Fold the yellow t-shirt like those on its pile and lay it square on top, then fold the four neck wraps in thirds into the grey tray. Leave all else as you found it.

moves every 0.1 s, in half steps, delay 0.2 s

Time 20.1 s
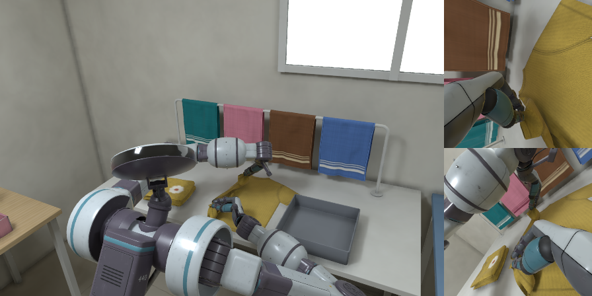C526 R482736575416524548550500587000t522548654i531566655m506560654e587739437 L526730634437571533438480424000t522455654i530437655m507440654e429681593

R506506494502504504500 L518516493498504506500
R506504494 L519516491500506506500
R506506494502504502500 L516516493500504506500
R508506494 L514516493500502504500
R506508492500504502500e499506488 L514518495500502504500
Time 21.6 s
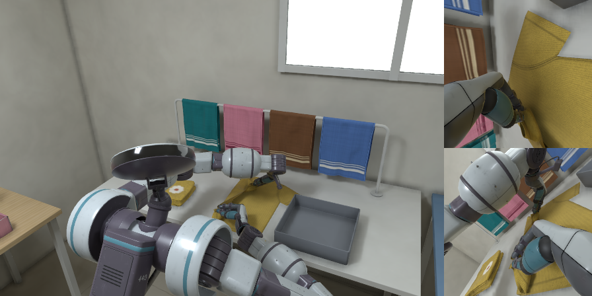C526 R488741571420518557558500581000t522548654i531566655m506560654e582747426 L538744629431562537435468431000t522455654i530437655m507441654e445687585

hold
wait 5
Rt502526490i498484493m501494496 Lt502473490i499517493m499506497
Rt501510495i499498497m500506499 Lt501488495i499502498m499493499
Rt500488500i499516500m500519501 Lt499509499i499483501m499481501
Rt500478500i499521501m500522501 Lt500520500i498472500m500476501
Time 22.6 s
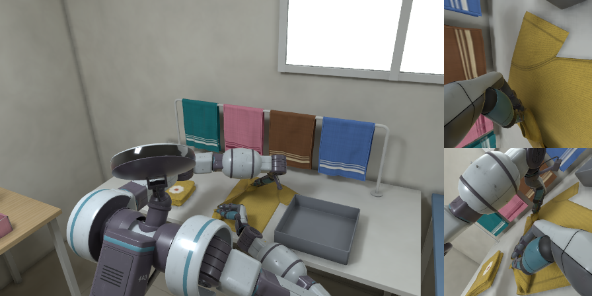C526 R488741571420517557558500581000t522548654i531566655m506560654e581748426 L538744629431562537435468431000t522455654i530437655m507441654e445687585

Rt500475501i499519500m500524500 Lt501523500i499472498m500475501
Rt499486500i500512500m500514500 Lt500513500i499484499m500485500
Li500495500m500493500
hold
Lt500499500
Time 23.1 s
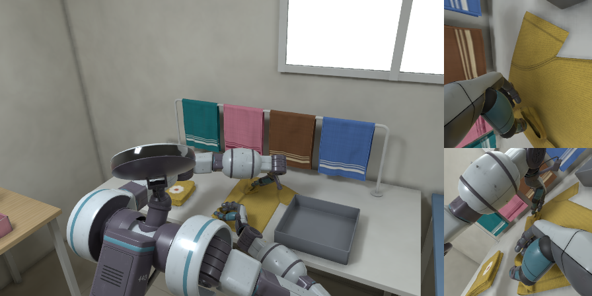C526 R488741571420517557558500581043t522526653i529588655m506589654e581748425 L538744629431562537435468431045t521475653i530409654m506411654e445687585

hold
Rt500501500
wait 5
R502498498500500498500 L504500498
R508498494 L510498497
R517496489498500498500 L518494493500498498500
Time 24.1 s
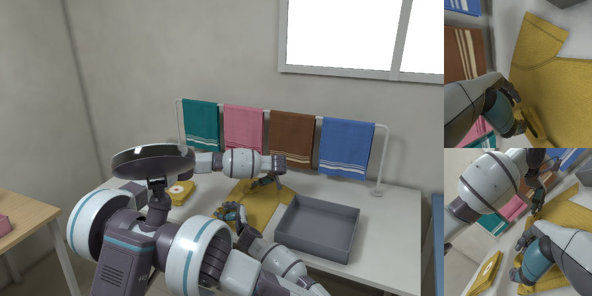C526 R488741571420517557558500581045t521525653i530591655m506591655e581748425 L538744629431562537435468431045t521475653i530409655m506409654e445687585

R525492481496500496500 L527490488500498496500
R531488478494500492500 L529488488500498494500
R533484478495500490500 L525484489500496494500
R531482482493498488500 L516482493501496490500
R529480486489496485500 L506480496499496486500
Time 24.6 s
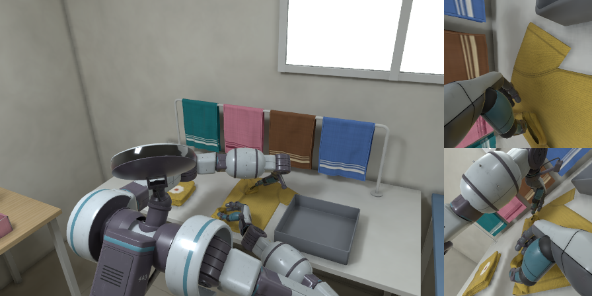C526 R493740567421522557559500581045t521525653i530591655m506591655e585740421 L543742626432564536435470430045t521475653i530409655m506409654e450687582

R527478488487494481500e540406500 L498478502497494484500
R527478488487494481500e536408500 L494476504495494482500
R527476488487494481500 L496474500495494482500e467488518
R525474489487494479500 L494472500495494482500
R521472489489494479500 L494470500495494482500
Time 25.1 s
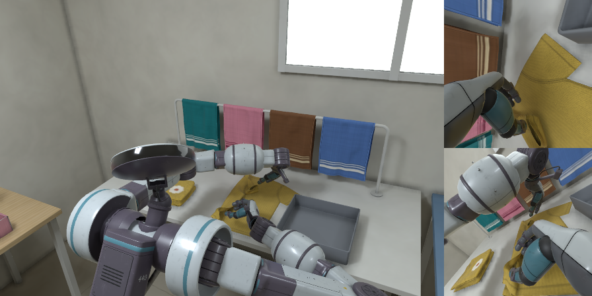C526 R500736563423536553556499583045t521525653i530591655m506591655e595719419 L545738625438571532435476428045t521475653i530409655m506409654e447686584

R519474491487494481500 L490474499495494482500
R516474493487494481500 L488472499495494482500
R514472495487492479500 L486470499495494482500
R510470497489494481500 L486470499495494482500
R506472498489494483500 L486474499495494486500
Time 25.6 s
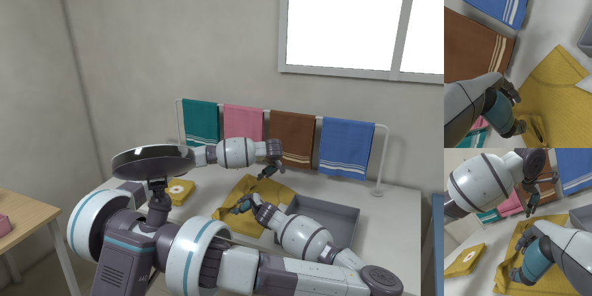C526 R507730560429555544552499586045t521525653i530591655m506591655e599704419 L544731625450582526436484425045t521475653i530409655m506409654e438684589

R504478500491496485500e505474520 L488478499497496488500
R502484500493496490500 L490482499499498490500
R500488500494498494500 L492488500498498494500
hold
R502498500500500498500
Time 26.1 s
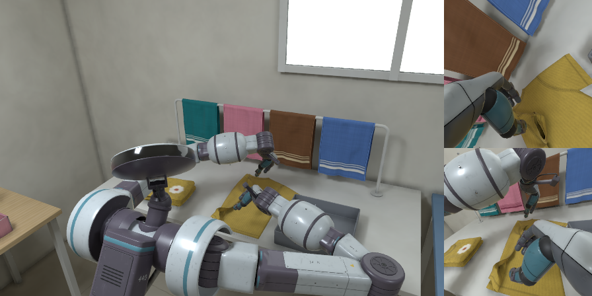C526 R509724559436569535547499588045t521525653i530591655m506591655e600697424 L541724624461590521437491423045t521475653i530409655m506409654e430683592

hold
R500500500 L500498500
hold
Rt500499500 Lt500501500i500499500m500499500
R496500502500498498500t500496500i500504500m500504500 L498500504498502498500t500505500i500496500m500495500
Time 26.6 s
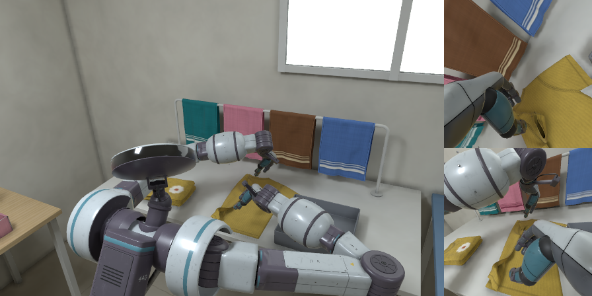C526 R510723559438571533547500588045t521525653i530591655m506591655e600696424 L541723624463591520438491422045t521475653i530409655m506409654e429684593

R492500502500494496500t500492500i500507500m500508500 L494502508498506496500t500508500i500492500m500492500
R486500501500492492500t500490500i500510500m500510500 L489502511496508496500t500511500i500490500m500490500
R482500501499490490500t500489500i500511500m500511500 L487502515494512494500t500511500i500489500m500489500
R476498501499486488500t500489500i500510500m500510500 L481502519492516492500t500510500i500491500m500490500
R474498500499482486500 L479506521493518490500m500494500
